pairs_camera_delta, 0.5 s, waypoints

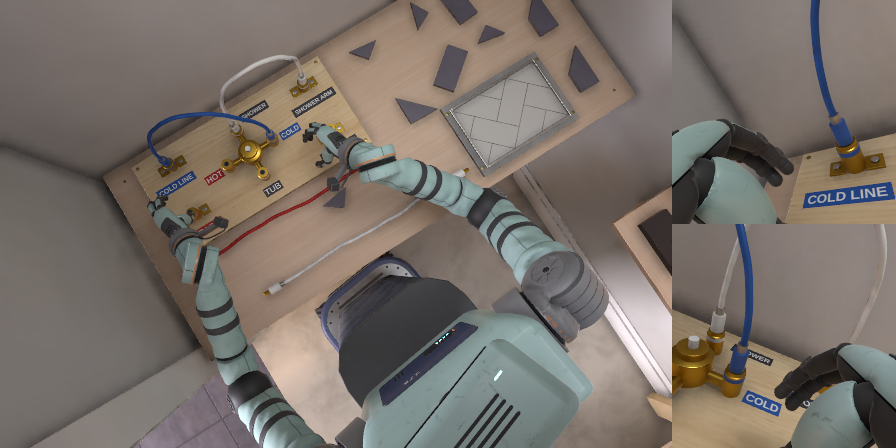R -49 -160 1055, -43 20 88, -42 -91 1, 46, tips 13 10 104, 18 69 105, 4 69 105. L -348 -37 1056, -7 -35 93, 87 44 23, 46, tips 13 -10 104, 18 -69 105, 3 -69 105. Base. Camera 1147, 0 -9 -100

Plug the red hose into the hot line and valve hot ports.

R: position x=+94 y=+14 z=+1 rotation rx=+15.6 ry=+29.3 rz=-3.7 grip=+1 thumb thumb_x=+0 thumb_y=+0 thumb_z=+0 index index_x=+0 index_y=+0 index_z=+0 middle middle_x=+0 middle_y=+0 middle_z=+0 | L: position x=+25 y=+92 z=-7 rotation rx=-26.3 ry=-16.7 rz=+9.5 grip=-1 thumb thumb_x=+0 thumb_y=+0 thumb_z=+0 index index_x=+0 index_y=+0 index_z=+0 middle middle_x=+1 middle_y=-1 middle_z=+0 | base forward=+0 left=+0 turn_left=+0.0
